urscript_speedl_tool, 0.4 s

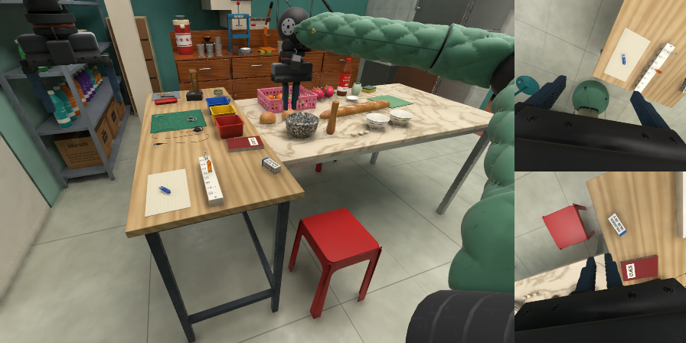R 101 250 715, 2 100 -8, -98 0 -21, 16. L -358 160 486, 0 100 0, 87 0 49, 110. Camera 1258, 0 57 82, 100 0 0

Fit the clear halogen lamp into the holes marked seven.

speedl(in_tool([-0.031, 0.211, 0.102, -0.19, 0.32, 1.22]), a=5) # right
rq_move(217) # right
speedl(in_tool([0.001, 0.001, 0.002, 0.00, 0.00, 0.00]), a=5) # left
rq_move(0) # left
